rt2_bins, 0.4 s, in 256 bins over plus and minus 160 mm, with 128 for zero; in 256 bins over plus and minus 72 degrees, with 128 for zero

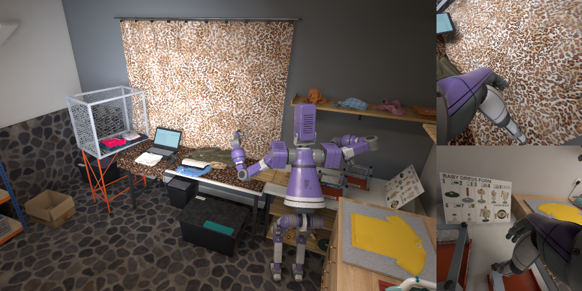R 285 -445 272, 18 -29 -94, -83 -56 1, 55, tips 15 12 125, 24 81 125, 6 82 125, -10 40 66. L 560 412 422, 67 -74 -2, -74 -67 0, 96, tips 15 12 123, 21 -106 124, 4 -106 125, -13 -107 122. Base. Camera -1641 557 1340, 90 4 -43, 4 -100 1

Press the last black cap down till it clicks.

0 128 129 127 128 128 128 108 128 128 128 128 128 128 128 128 128 128 128 128 128 128 128 128 128 128 0 128 128 128 128 128 128 128 128 128 128 128 128 128 128 128
